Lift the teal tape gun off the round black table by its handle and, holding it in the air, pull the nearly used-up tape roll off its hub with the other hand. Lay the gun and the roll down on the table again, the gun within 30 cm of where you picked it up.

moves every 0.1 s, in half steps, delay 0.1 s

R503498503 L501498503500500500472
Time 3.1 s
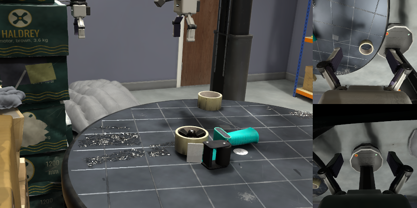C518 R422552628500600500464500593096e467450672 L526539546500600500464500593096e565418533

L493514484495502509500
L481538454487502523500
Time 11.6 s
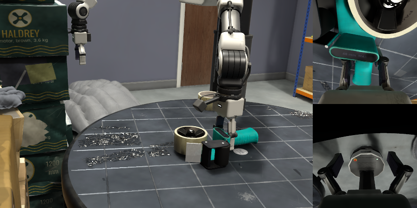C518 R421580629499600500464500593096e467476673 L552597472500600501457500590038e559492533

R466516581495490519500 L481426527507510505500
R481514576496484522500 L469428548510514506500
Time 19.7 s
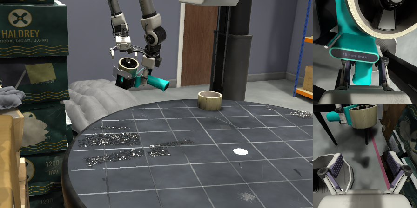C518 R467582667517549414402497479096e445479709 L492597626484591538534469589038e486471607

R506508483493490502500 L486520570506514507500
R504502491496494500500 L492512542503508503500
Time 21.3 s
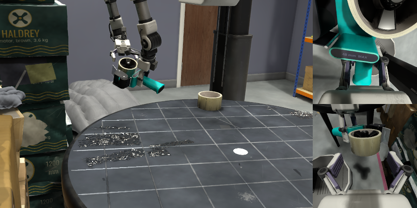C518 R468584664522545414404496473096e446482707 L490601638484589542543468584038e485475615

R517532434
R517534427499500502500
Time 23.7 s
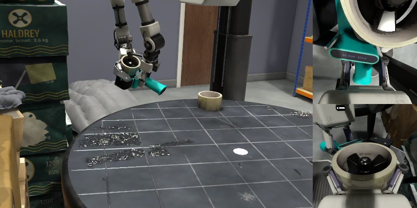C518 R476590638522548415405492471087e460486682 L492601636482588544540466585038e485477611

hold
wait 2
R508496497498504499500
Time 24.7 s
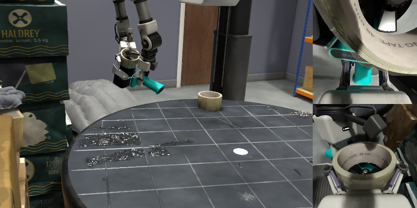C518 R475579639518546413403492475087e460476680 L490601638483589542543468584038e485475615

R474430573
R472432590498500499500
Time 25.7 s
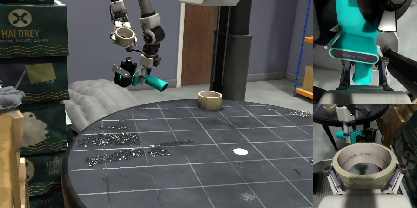C518 R468562659518545413403492475087e448459702 L493593617484593534536473589038e489465595

L517458395485490494500
L519460396485490494500
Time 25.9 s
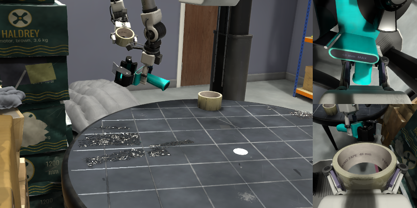C518 R468562659518545413403492475087e448459702 L495589607485594530533476591038e493460586

L520460394485488494500
L520462394486488492500
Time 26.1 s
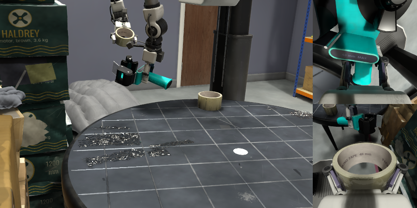C518 R468562659518545413403492475087e448459702 L496586597486596525529480593038e498456577

R502500501 L520464392487490491500
R504506495502500501500 L520470394488492491500
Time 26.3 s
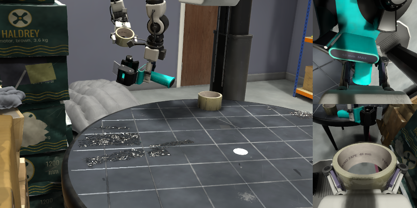C518 R468562659518545413403492475087e448459702 L498582587488597521525482595038e505451567

R505514491503500499500 L522476393488492491500
R506524483504500500500 L524480389490492492500
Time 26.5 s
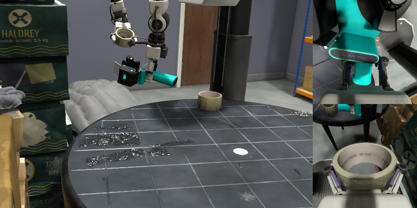C518 R468563658519546413403492475087e448460700 L500580577490598518522484596038e513449559

R508530479505500498500 L524484387490490492500
R510538474507500498500 L526490383490490492500
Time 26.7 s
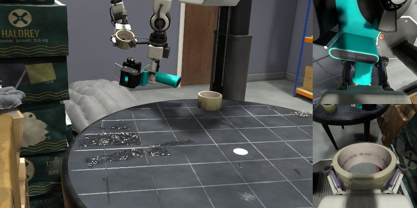C518 R469566656519547414403493475087e449462698 L503579566492598516519486597038e521448552

R512542470508500497500 L529496380490492492500
R512546468508500497500 L532500379490492492500
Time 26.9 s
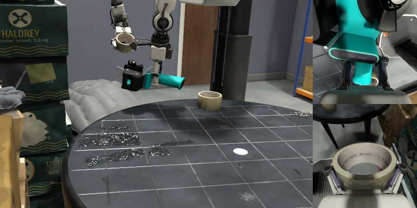C518 R470570653520549415403495475087e451465694 L506579555494599514516487598038e529449546

R512544470508500497500 L533504380490492492500
R510540474508500497500 L534506378488490493500
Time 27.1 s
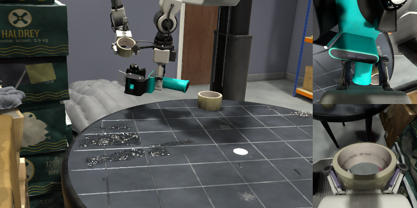C518 R471574650521551416403497474087e453469690 L509579544497599511513489599038e536450541

R509536478507500498500 L538510380488488493500
R507530481505500498500 L540516380488488493500
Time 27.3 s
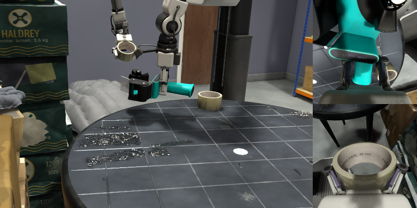C518 R472578647521553418403498474087e455471687 L513580532498600508509492599038e542453538

R506524485 L543522384487488495500
R504516489503500499500 L542532396485488494500
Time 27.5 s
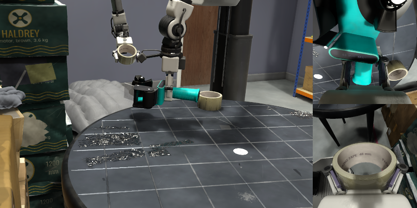C518 R472581645522553418403499474087e456474686 L517583521500600505505495600038e545456536

R505512493 L541542415485488494500
L532552446487490495500
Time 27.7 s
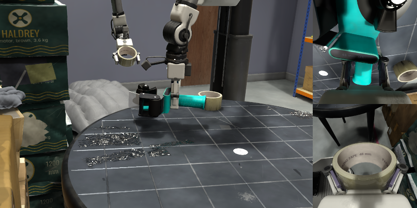C518 R473582644522554419403500474087e456475685 L521587513502600501501499600038e546461535

L522556472490494498500
R501498503 L510548491494496500500
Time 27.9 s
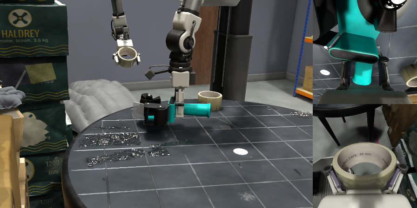C518 R473583644522554419403500474087e456475685 L523593509503600499498501600038e543466535

L504538500496498499500
L501520503
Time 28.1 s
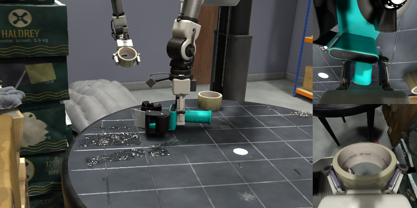C518 R473583644522554419403500474087e457475685 L524597509504600498497502600038e541470536

R501498503
hold
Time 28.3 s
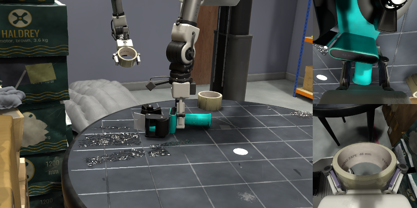C518 R473583644522554419403500474087e457475685 L524598509504600498497503600038e540471537

hold
hold
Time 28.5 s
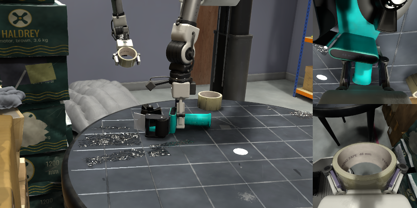C518 R473583644522554419403500474087e457475685 L524598509504600498497503600038e540471537

hold
L501500503500500500518
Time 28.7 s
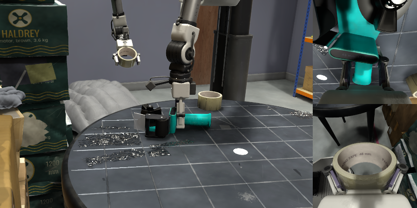C518 R473583644522554419403500474087e457475685 L524598509504600498497503600038e540471537

hold
hold
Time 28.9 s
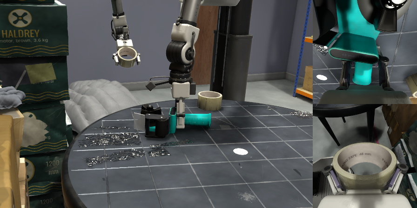C518 R473583644522554419403500474087e457475685 L523598509504600498497502600053e540472537

hold
hold
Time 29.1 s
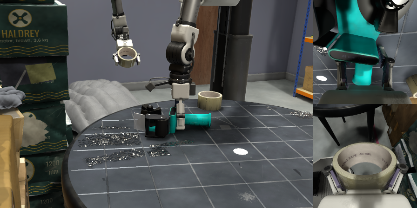C518 R473583644522554419403500474087e457475685 L523599509504600498497502600056e540472537

hold
L503492503
L505470504503500499500
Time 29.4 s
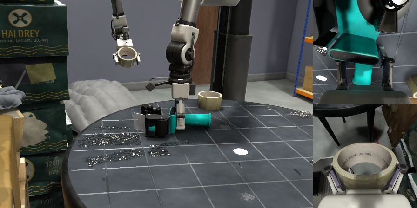C518 R473583644522554419403500474087e457475685 L523599509504600498497502600056e540472537

L505442504507498498500
L497422514512496496500
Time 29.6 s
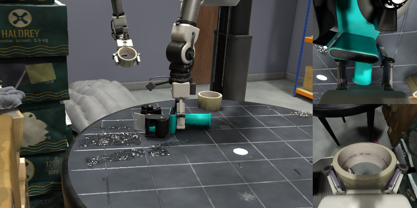C518 R472583644522554419403500474087e457475685 L524596509504600499497501600056e543468536

L489416528517496496500
L478426556519498495500
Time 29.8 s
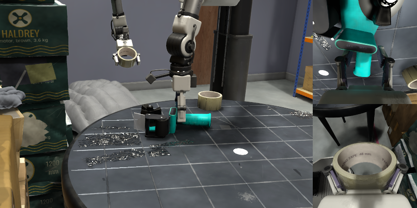C518 R473583644522554419403500474087e457475685 L523588510505600503496497600056e546462535

L470438578521498495500
L464454600521498495500
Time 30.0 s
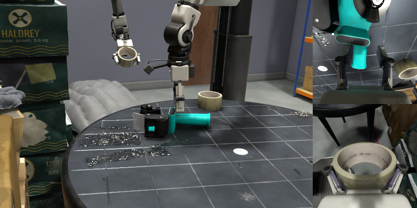C518 R473583644522554419403500474087e457475685 L521582515506599509495491599056e546457535

L460462609521496495500
L457470616521498495500
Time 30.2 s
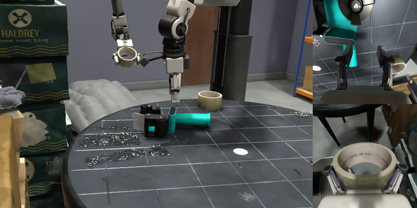C518 R473583644522554419403500474087e457475685 L517578524508598516494485599056e543454537

L457474616519498495500
L458476619519496496500
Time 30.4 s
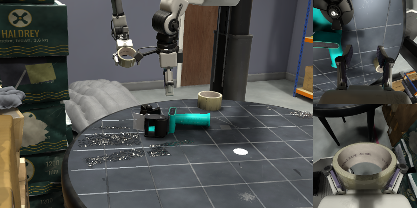C518 R473583644522554419403500474087e457475685 L512575534509597522493479598056e537451540

L458476619517496496500
L458478619517496496500
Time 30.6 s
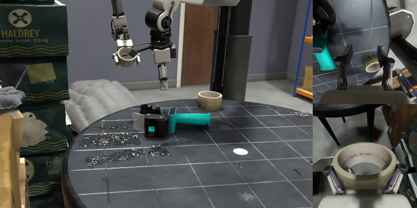C518 R473583644522554419403500474087e457475685 L508574545510596527492474596056e531448545

L457480616515496495500
L457480616514496497500
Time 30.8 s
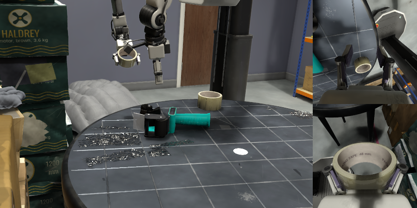C518 R473583644522554419403500474087e457475685 L504572556512594531490470595056e524446550

L459480617512496496500
L461480618512496496500
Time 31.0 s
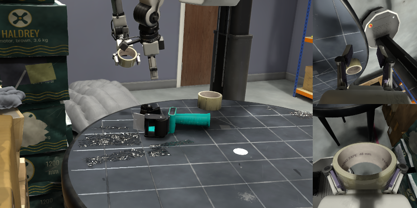C518 R473583644522554419403500474087e457475685 L499570567513593535489466594056e517444557

L461482618513496494500
L461486618513496494500
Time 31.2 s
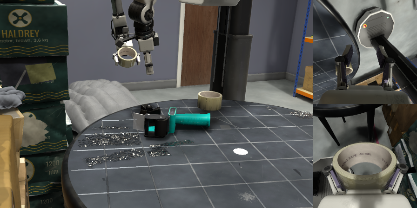C518 R473583644522554419403500474087e457475684 L496568577514591538487464592056e510443565

L461488618512496496500
L462492620514496497500
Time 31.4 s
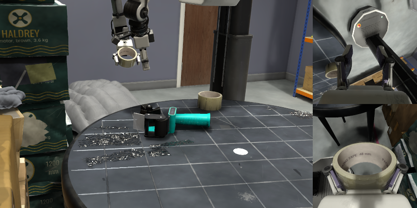C518 R473583644522554419403500474087e457475684 L492567588516590541485461591056e503442574

L462494620513496499500
L462500620515494499500
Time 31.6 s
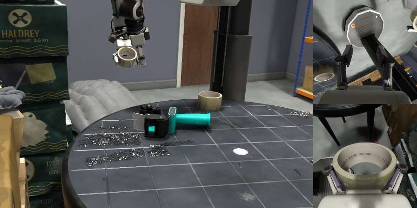C518 R473583644522554419403500474087e457475684 L488566599517588545484458589056e498442584

L463504619517494500500
L463510617516494502500
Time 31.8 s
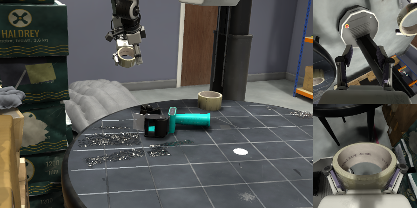C518 R472583644522554419403500474087e457475684 L484566610516586548482455587056e493444594

L464516615516494502500
L469526604516494504500
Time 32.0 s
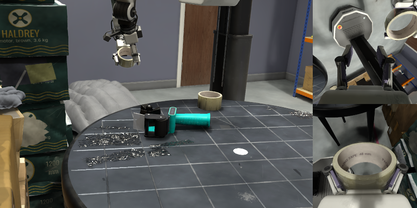C518 R472583644522554419403500474087e457475684 L480567620515584552481451585056e490446603

L475538593514494503500
L482548574509494504500
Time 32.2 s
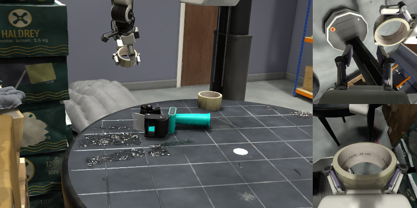C518 R472583644522554419403500474087e457475684 L477570630514581556480447582056e488451609

L490554558
L495550541
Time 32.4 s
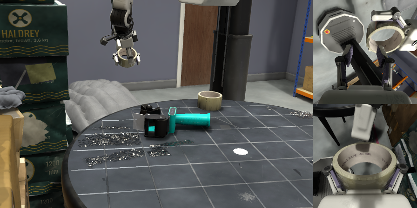C518 R472583644522554419403500474087e457475684 L475575636513580558479445581056e486456613

L495540530
L497524518
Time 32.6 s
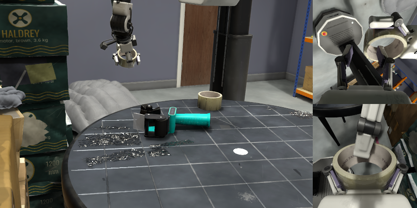C518 R472583644522554419403500474087e457475684 L474580640512580559479444580056e485460615

hold
hold
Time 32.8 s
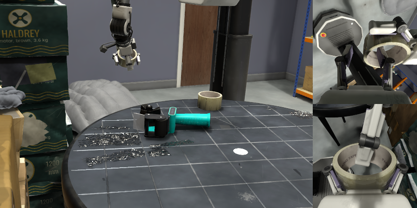C518 R472583644522554419403500474087e457475684 L474582642512580559479444580056e485462615

hold
hold
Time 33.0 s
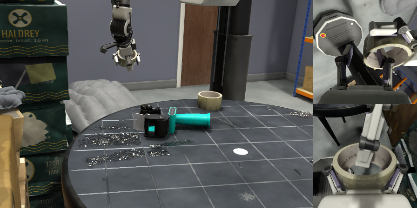C518 R472583644522554419403500474087e457475684 L474582642512580559479444580056e485462615

L502498501502500501460
L501496503502500501460
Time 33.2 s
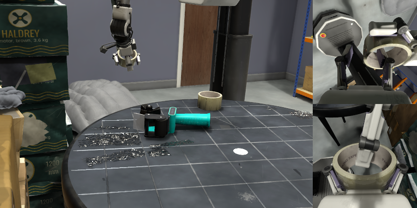C518 R472583644522554419403500474087e457475684 L474582642512580559479444580053e485462615

L501496503500500500460
L501498503500500500466
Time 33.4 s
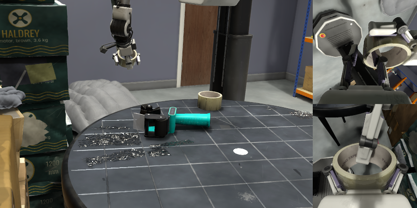C518 R472583644522554419403500474087e457475684 L474582642512579560479443580012e485462615

hold
hold
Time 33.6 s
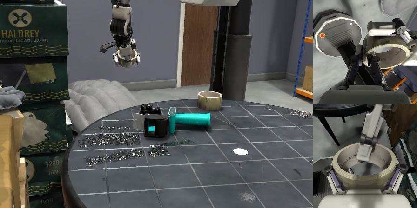C518 R472583644520554419403499475086e457475684 L473582642512579560478444580009e485462615

R502498501501498498490 L504498500
hold
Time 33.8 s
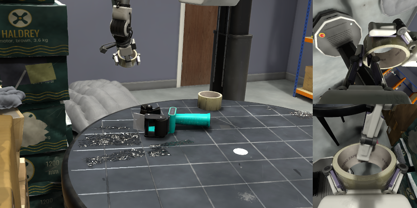C518 R472583644521555419403499475086e457474684 L474582642512580559477444580009e485462615

R502498501
hold
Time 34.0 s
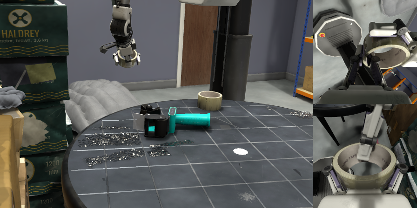C518 R473583644521555419403500475086e457474684 L474582642512580559477444580009e485462616

hold
hold
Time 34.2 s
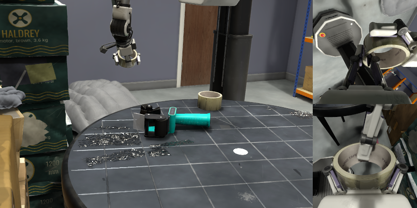C518 R473583644521555419403500475086e457474684 L474582642512580559477444580009e485462615

hold
hold
hold
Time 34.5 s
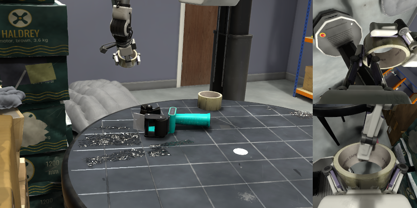C518 R473582645521555419403500475087e457474684 L474582642512580559478444580009e485462615

R501500498498498499510
hold
hold
